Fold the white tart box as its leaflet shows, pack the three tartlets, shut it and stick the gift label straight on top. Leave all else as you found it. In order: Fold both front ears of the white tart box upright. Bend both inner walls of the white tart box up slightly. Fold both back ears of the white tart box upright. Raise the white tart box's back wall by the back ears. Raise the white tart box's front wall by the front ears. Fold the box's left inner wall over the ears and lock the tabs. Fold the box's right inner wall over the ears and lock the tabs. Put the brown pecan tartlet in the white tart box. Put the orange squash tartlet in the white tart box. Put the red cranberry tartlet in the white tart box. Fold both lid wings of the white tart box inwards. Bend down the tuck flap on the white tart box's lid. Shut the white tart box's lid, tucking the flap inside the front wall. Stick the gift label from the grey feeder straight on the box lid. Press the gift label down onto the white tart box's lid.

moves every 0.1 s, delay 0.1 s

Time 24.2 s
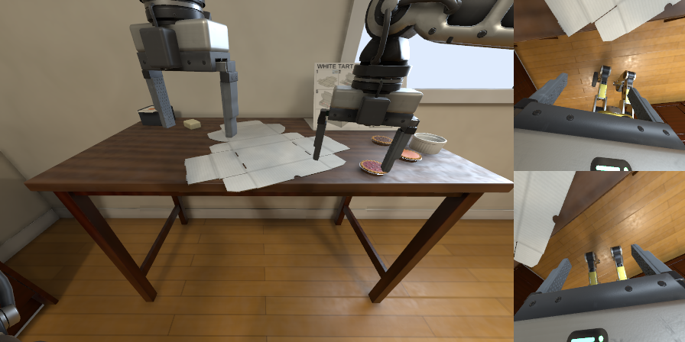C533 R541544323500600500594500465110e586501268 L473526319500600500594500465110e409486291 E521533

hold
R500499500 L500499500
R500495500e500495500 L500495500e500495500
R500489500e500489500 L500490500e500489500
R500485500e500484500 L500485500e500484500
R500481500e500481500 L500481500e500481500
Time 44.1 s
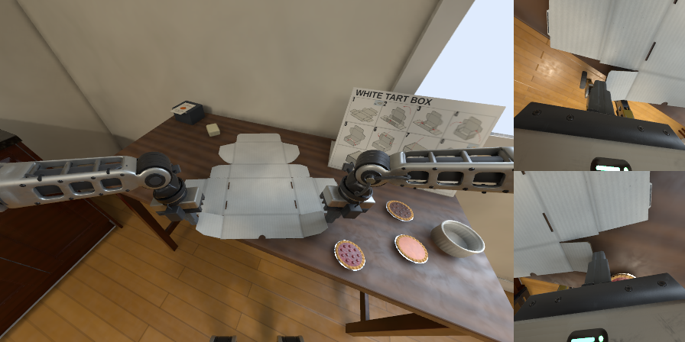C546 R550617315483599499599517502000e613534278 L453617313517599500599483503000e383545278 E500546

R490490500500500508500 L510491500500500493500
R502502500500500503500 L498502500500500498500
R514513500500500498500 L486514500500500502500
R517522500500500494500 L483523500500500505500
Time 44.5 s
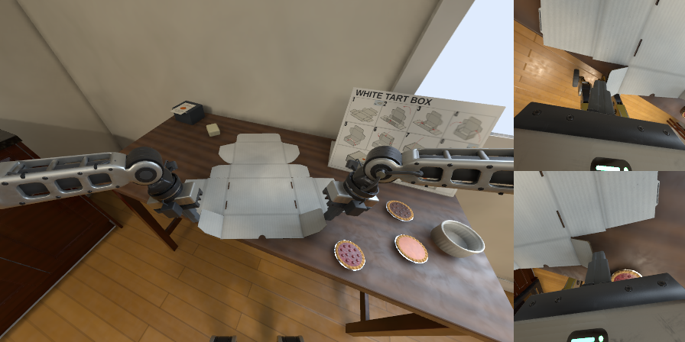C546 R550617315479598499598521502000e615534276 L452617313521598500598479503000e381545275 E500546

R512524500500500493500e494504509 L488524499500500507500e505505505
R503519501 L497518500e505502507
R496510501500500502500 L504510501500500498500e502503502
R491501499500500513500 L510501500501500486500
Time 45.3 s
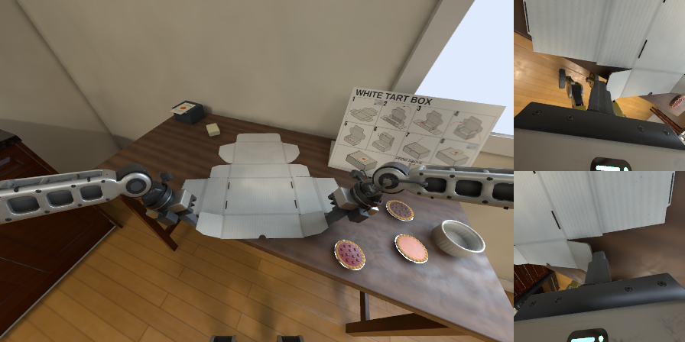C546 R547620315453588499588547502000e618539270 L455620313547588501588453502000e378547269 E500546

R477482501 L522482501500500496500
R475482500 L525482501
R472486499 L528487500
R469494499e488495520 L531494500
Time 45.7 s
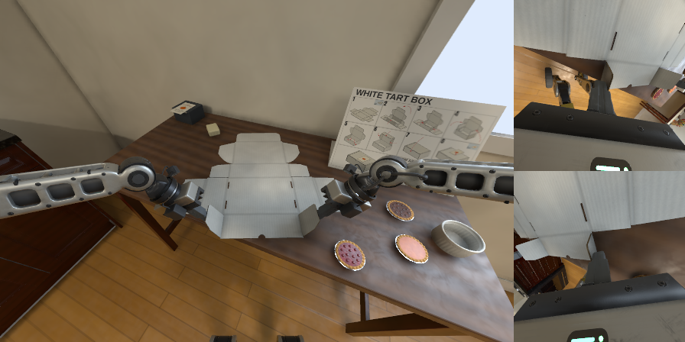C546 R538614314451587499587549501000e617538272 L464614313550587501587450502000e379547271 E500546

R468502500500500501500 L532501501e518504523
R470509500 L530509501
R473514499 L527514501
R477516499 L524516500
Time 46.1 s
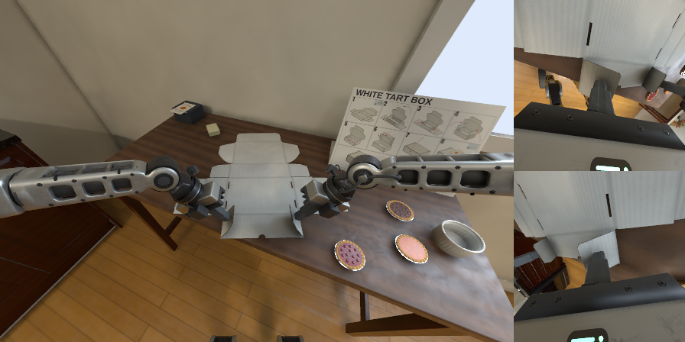C546 R525616314450587499587550501000e611538281 L477616313549587501587451502000e386549280 E500546

R480515500 L520515500
R487513500 L513513499
R493511500 L506512500
R498508500 L502508500
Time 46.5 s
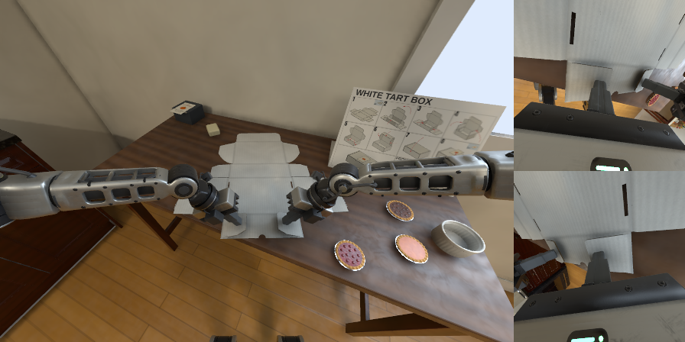C546 R518622314450587499587550501000e604542288 L485622313550587501587450502000e393555286 E500546

R499505500 L501505500
hold
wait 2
R504491503500500498500 L495492503499500502500
R510477507500500496500 L488477507499500504500
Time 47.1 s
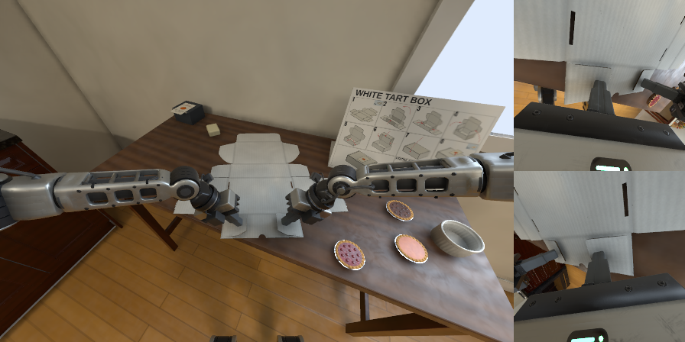C546 R518622314450587499587550502000e604541288 L485622314549587501587451502000e393554286 E500546

R519461513500500493500 L479461513500500506500
R527455516500500491500 L471456515500501508500e489469499
R540467521500500489500 L458467519500501511500
R552485523500500488500e509484489 L447484522500500513500
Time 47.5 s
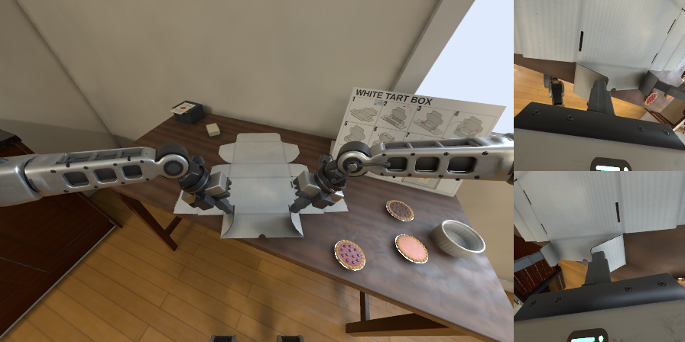C546 R527606320460592500592540502000e608532285 L474606319540592501592460502000e389543285 E500546

R559497525500500487500e508487490 L441497523499500513500
R560503525500500487500 L439503523499500513500
R560505525500500487500 L439505524500500513500
R560506525500500487500 L439506524500500513500
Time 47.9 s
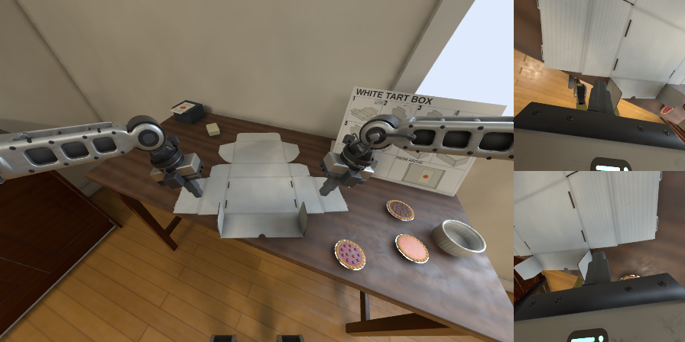C546 R552605331478597500597522502000e611528281 L449605329522598500597478502000e384539280 E500546

R558510525500500487500 L441510524500500513500e498495498
R552518524500500488500 L447517522500500512500e501498501
R533531518500500490500 L467530517500500509500e508507509
R513541512500500493500 L487541511500500506500
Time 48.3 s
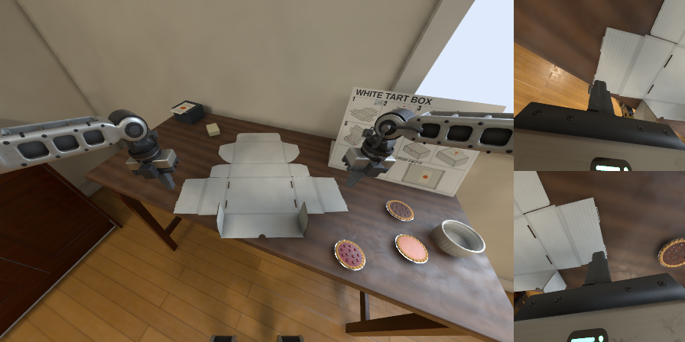C546 R573610340493600499600507502000e611529282 L427610338507600500600493502000e384539280 E500546

R501539507 L498539507500500504500
R498528505501500498500 L502528505
R494515502 L506515502501500501500
R491505500 L509505500
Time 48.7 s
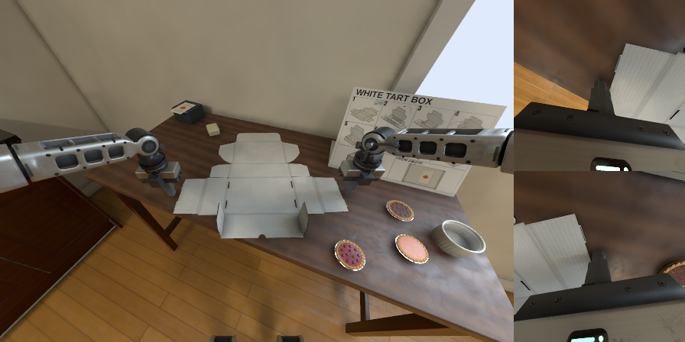C546 R576625344500600499600500502000e605536288 L424625341500600499600500502000e389545284 E500546

R491501500 L509500500
R493500500 L507500500
R495498500 L504498501
R496495500 L503495501
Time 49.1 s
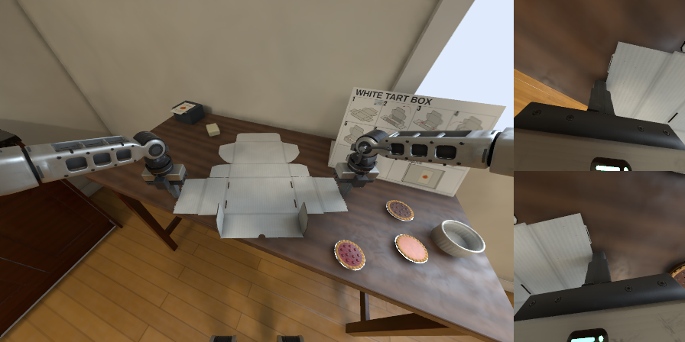C546 R573626344501600500600499501000e604536289 L427626341499600500600501502000e389545285 E500546

R495489500 L504489500
R494484500 L506484500
R491479500 L510479500
R487477500 L513476500
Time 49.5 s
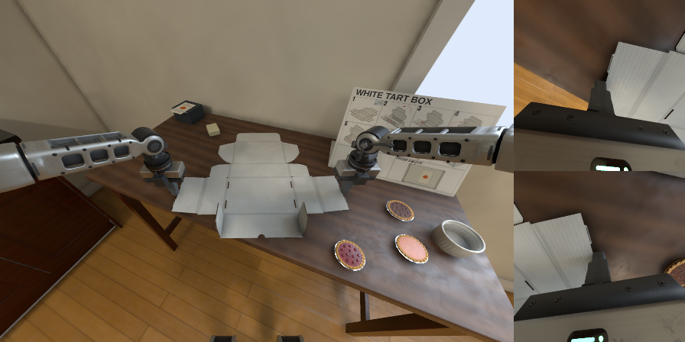C546 R573621344501600500600499501000e605533288 L427621341499600500600501502000e389543285 E500546

R482476500e498486502 L518476500e500494501
R478477500 L522478500e505488507
R475481500 L525482501e508490509
R477486500 L523486501e508495508
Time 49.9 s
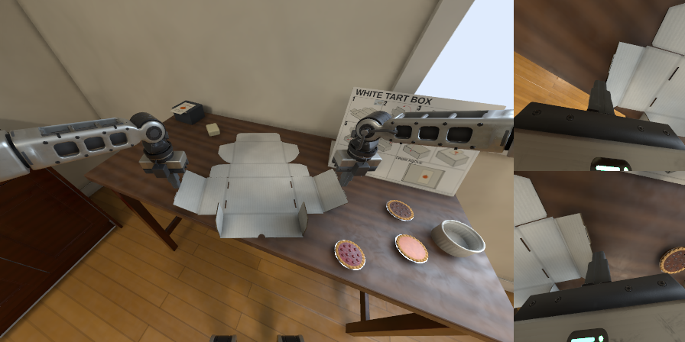C546 R568611344501600500600499501000e604529289 L432612341499600500600501503000e390540286 E500546

R490491500 L510491501e502498502
R503494504 L497494504e499496500
R505498523 L495498523
R499503543 L500503543
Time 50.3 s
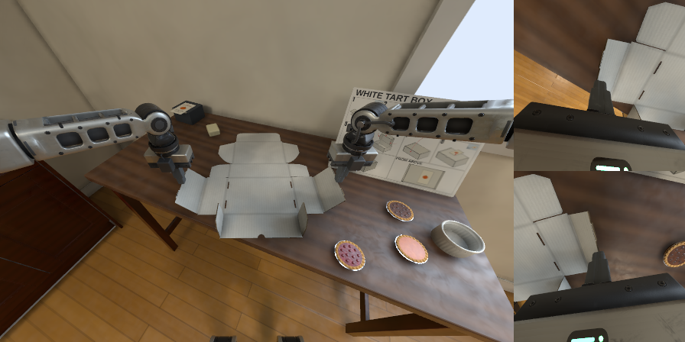C546 R564606345500600500600500502000e601527291 L436606343500600500600500502000e393537290 E500546

R487511551 L512511552
R478517548500501500500 L520517548500498500500
R478520537501509500500 L521520538500491500500
R482522527501518500500 L517522527501482501500
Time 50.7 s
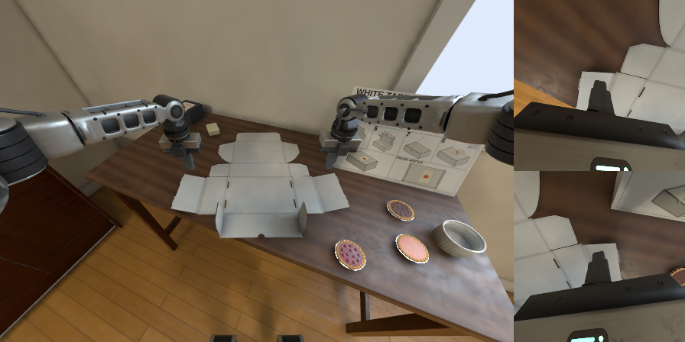C546 R558611365500600499600500500000e582536303 L441611363500600499600500505000e413543301 E500546

R490521516501525500500 L510522515501475501500
R495518506500526500500 L504519506501474500500
R499510501500517500500 L501511502501483500500
R499504500
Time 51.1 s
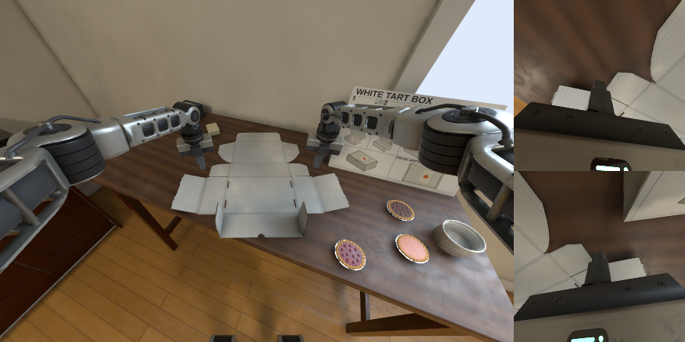C546 R554619371500600499595500469000e573541305 L445619369500600499594500535000e421547303 E500546

R500500501501501499500
hold
hold
R500508500 L499508501
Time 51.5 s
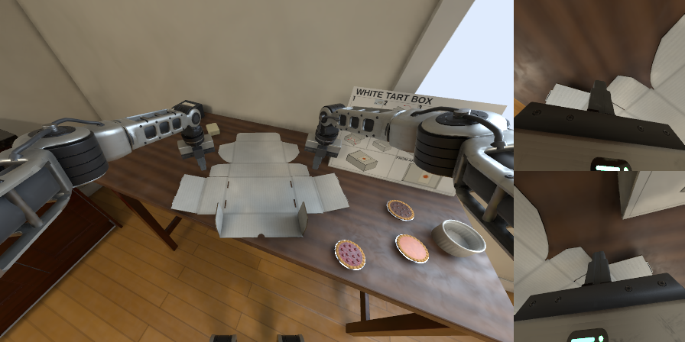C546 R554620371500600500593500464000e573542305 L445620369500600500592500539000e421547304 E500546

R499516500 L498516501
R499515500 L499515501
R499508500 L500508501
R495503500 L505503500
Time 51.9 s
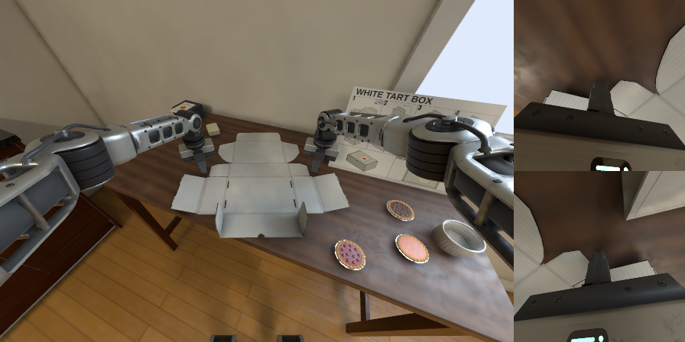C546 R553625371500600500593500464000e571545305 L445625370500600500592500539000e424550303 E500546

R492501500 L508501500e507497502
R491501500 L509501500
R494500500 L508501500
R496498500500500501500 L505499500500500499500
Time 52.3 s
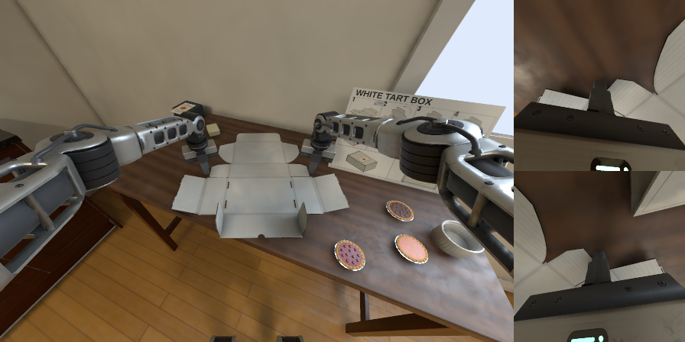C546 R551626371500600500593500464000e569546306 L447626370500600500592500539000e425550304 E500546

R497495500500500503500 L504496500500500497500
R495488500500500507500 L505488500500501493500
R493482500500500511500 L507482500500501489500
R490480500500500514500 L510479500500500486500
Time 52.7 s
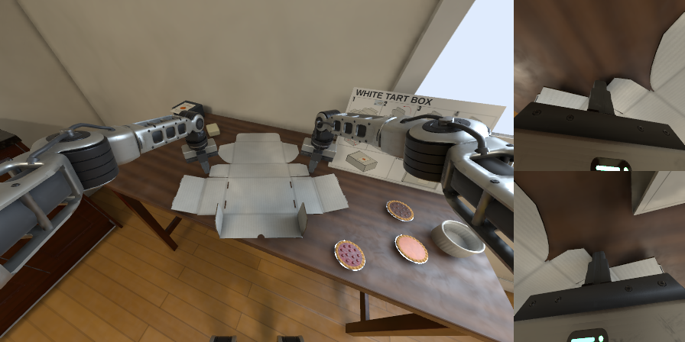C546 R550623371494600500593505464000e573544305 L448623370505600500592495539000e422549303 E500546

R488481500500500514500 L512480501500500486500
R487485500500499511500 L512484501500500489500
R490491500500499507500 L509490500500500493500
R503502500500500502500 L498502500500500498500
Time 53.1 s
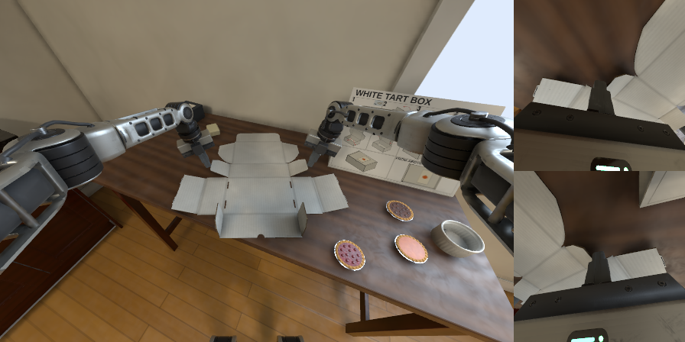C546 R547615371478598500591520464000e577542304 L451616370521598500590480539000e418548303 E500546

R514513500500500498500 L486513500500500502500
R517522500500500494500 L483522500500500506500
R512524500500500493500 L487524500500500507500
R503519500 L496518500
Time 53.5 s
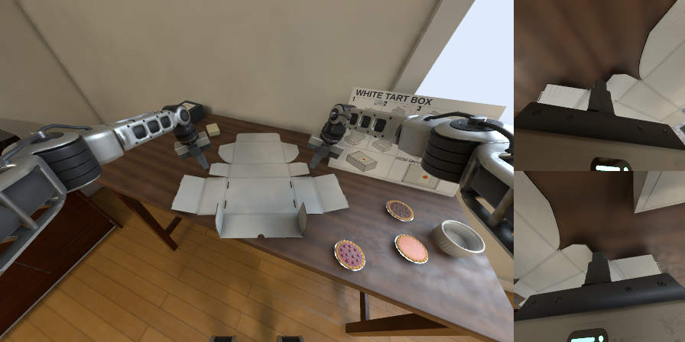C546 R551620371481598500592517464000e577545304 L447620370518598500590483539000e418550302 E500546

R496510501500500501500 L504509500500500499500
R491501500500500513500 L509501500500500487500
R488495500500500524500 L513495500501500476500
R486490500500500525500 L515490501501500475500
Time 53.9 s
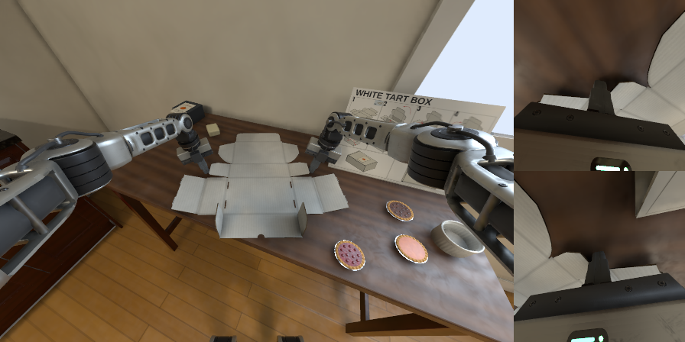C546 R550625371477597500591521464000e574549304 L448625370523597500590479539000e420553302 E500546

R482484500500500520500 L518485500500500480500
R477481499500500512500 L523481500500500488500
R478483500 L523483500e497493502
R487488500 L514488501
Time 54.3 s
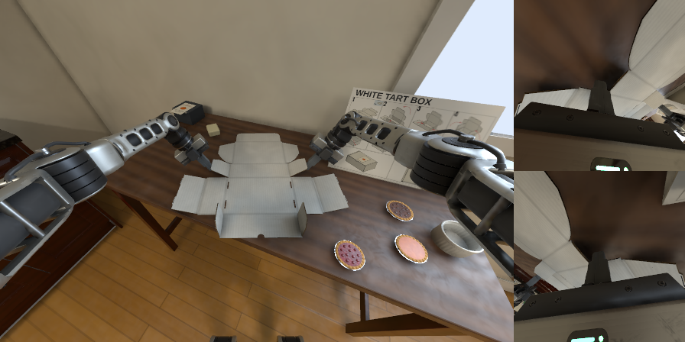C546 R543619371451587500581546464000e577551302 L454619370549587501580455539000e417555300 E500546

hold
L500499500
hold
hold
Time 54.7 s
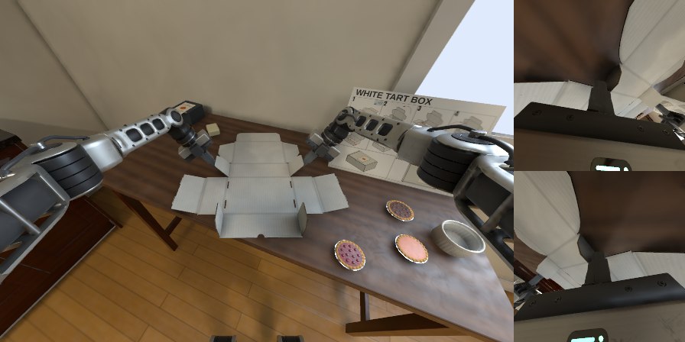C546 R540616371450587500581546464000e579549302 L458616370550587501580454539000e416553300 E500546

L500500500
R498499500 L502499500
R487495500 L513495500
R475491500 L524491500
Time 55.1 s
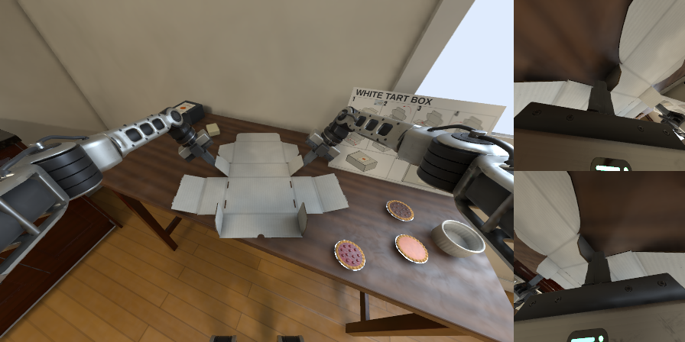C546 R539616371450587500581546463000e579549302 L458616370550587501580454539000e416553300 E500546

R469494500 L531494501
R468501500e485498506 L532502501
R470509500e482502505 L530509500
R472514500e480507504 L527514500
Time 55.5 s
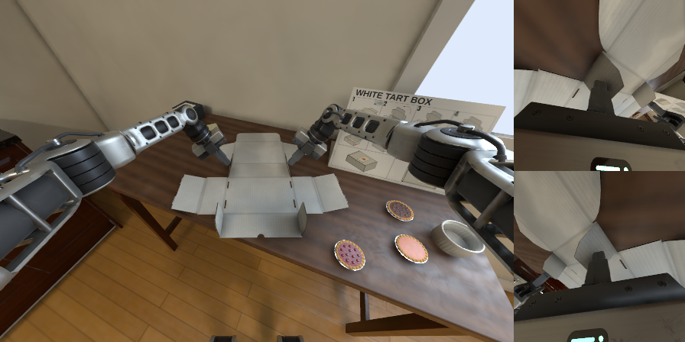C546 R525615371450587500581546464000e573548304 L473615370550587501580454539000e423554303 E500546

R475515499 L525515500
R478513500 L522514500
R486512500 L514512500
R493511500 L507511500
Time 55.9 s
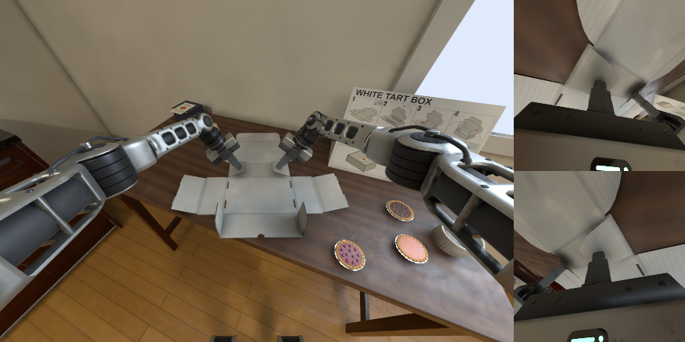C546 R516621371450587500581546464000e565552305 L482621370550587501580454539000e432556304 E500546

R498508500 L503508500
R499504500 L502505500
R499504500
R499501500 L501501500
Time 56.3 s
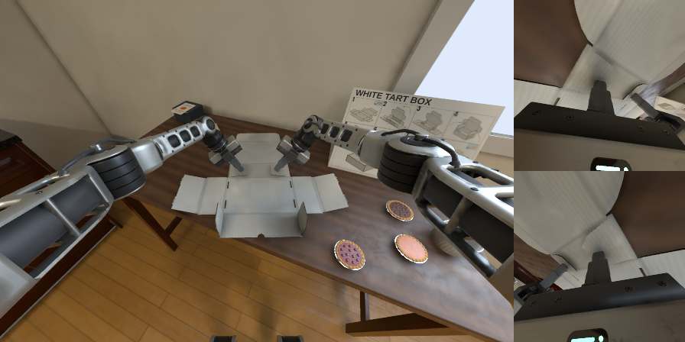C546 R516622371450587500581546463000e563553306 L482623371549587501580454539000e433557304 E500546

R503487500499499496500 L498488500500500504500
R508471500499499490500 L493471500500500510500
R515457502500500484500 L485457502500500516500
R519455502500503480526 L479454504500503521520e503461509
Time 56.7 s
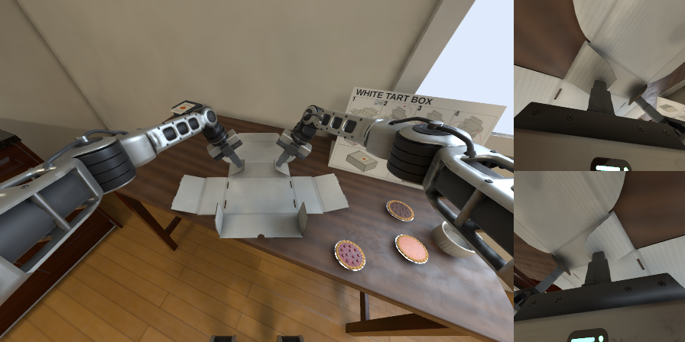C546 R519612371463593499587535464000e567543307 L479612371537593501585465539000e429550305 E500546

R516466496495518481500 L476465507502514524500e519465509
R511479487490534485540 L475479508504524524533e526476507
R508486482489541488500 L483497507503525519500
R507487481489543488526 L491509505501521513500
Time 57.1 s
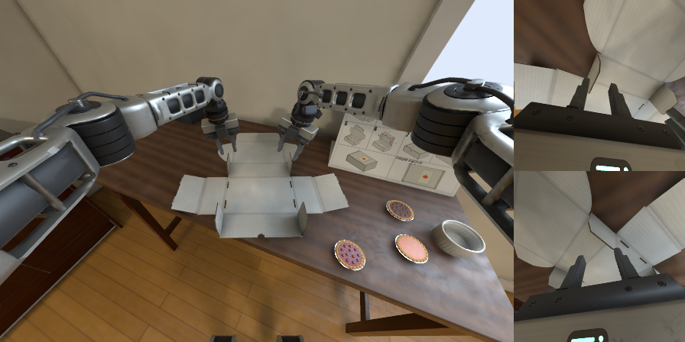C546 R524601367485599498570509429052e569531307 L470602374506600500599495512036e438539308 E500546

R507488479488543488500e496482500 L497511501500512506500
R507488477489542489516e498483500 L499504501500504502500
R509493469491537490500e511485496
R512499463492529492500e520486493
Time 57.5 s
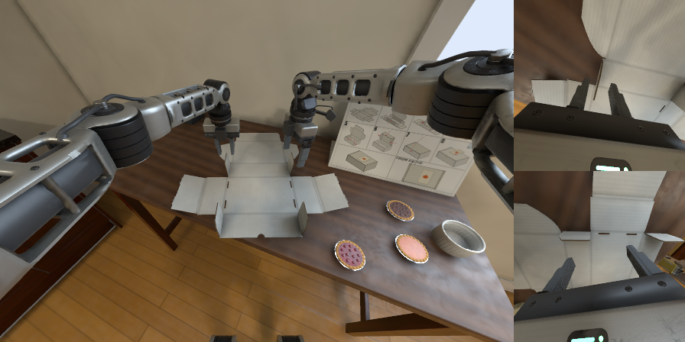C546 R527596358497599489523490403095e568525307 L469605374500600499600500501036e443540308 E500546

R509502474495517495500
R503501490
hold
hold
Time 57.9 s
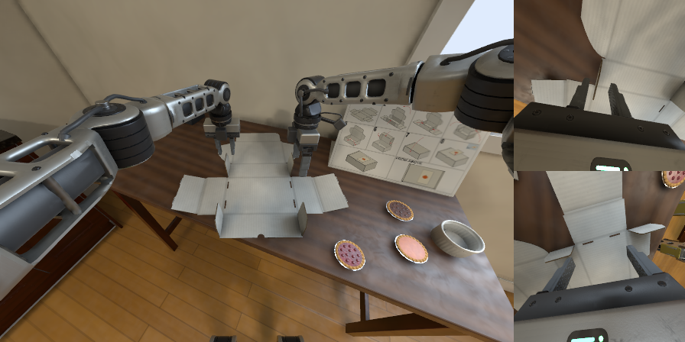C546 R530596349501599484501484401095e574521305 L469605374500600499600500502036e443540308 E500546

L500518500
R499500501 L499536500500500500496
L500539499500500500500
L500529500
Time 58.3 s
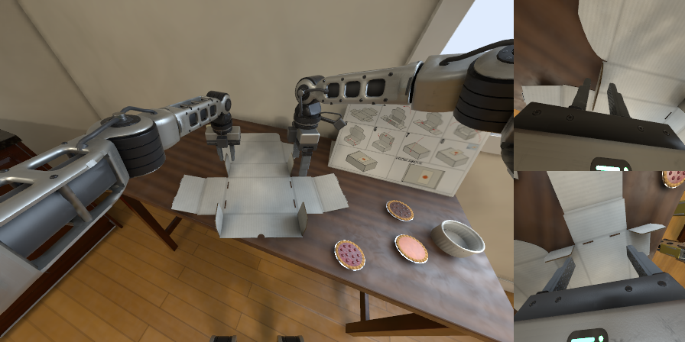C546 R530596349501599483501483401095e573521305 L469616374500600499600500502032e449547306 E500546

L500517500
L500508499
L500502500
L500500500500500500468
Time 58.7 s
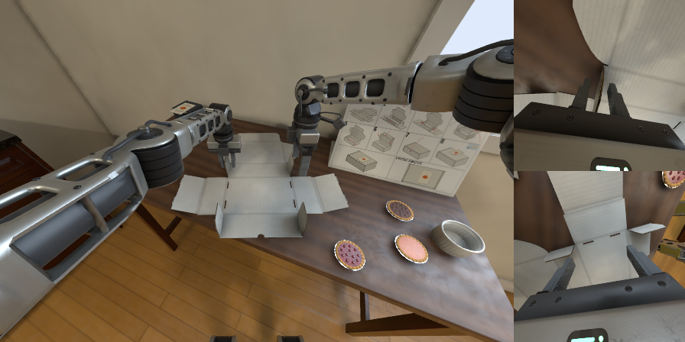C546 R530596349501599483501483401095e573521305 L469621374500600500600500502032e454549305 E500546

hold
hold
hold
L500500501501500500500
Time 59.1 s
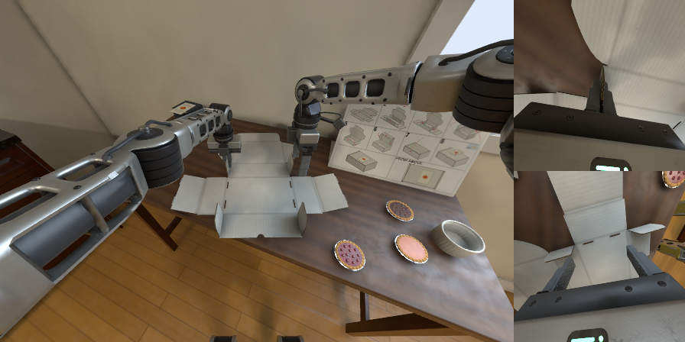C546 R530596349500599483501483401095e573521305 L469621374500600500600500502003e454549305 E500546

L500499503503500500500
L500498501505500500500
L499497499506500500500
L500497498508500500500e463492501
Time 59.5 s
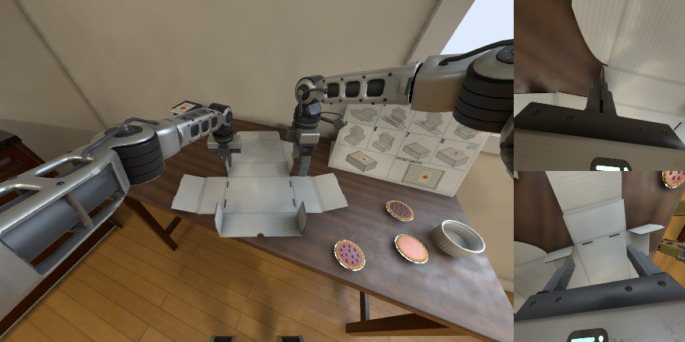C546 R530596349500599483501483401095e574521305 L469620374500600505600500502003e441548306 E500546

L500496497512500500500
L500494496516500500500
L500493495519500500500
L501493494522501500500
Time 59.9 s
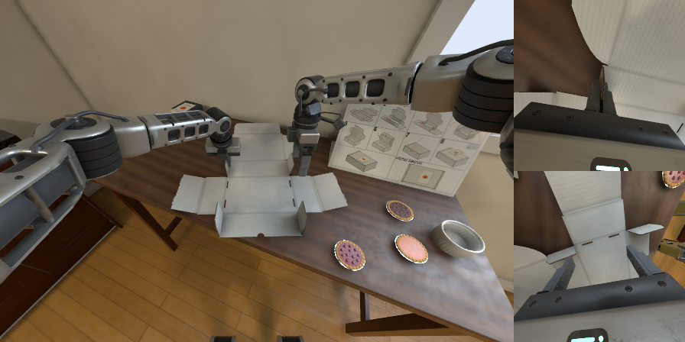C546 R530597349500599483501483401095e574521305 L469618372499596527600501503003e424544305 E500546

L501494492524501500500
L501494490526500500500
L501495490526500501500e482501493
L501496491524501501500
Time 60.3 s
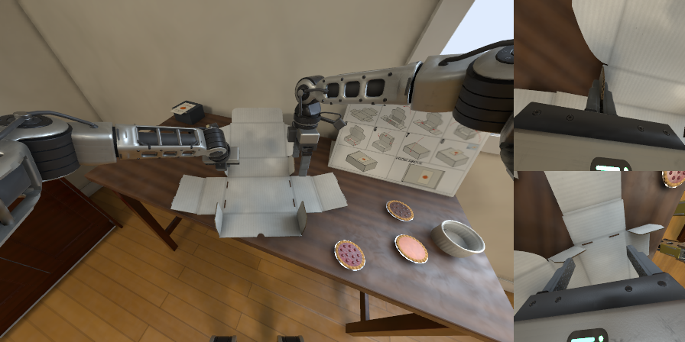C546 R530597349500599483501483401095e573521305 L469615369498583556600500503003e415542302 E500546

R500504500 L501496492522501500500
R500509500 L500497492520500500500
R500513500 L500498494516500501500
R500513500 L501500496511500501500
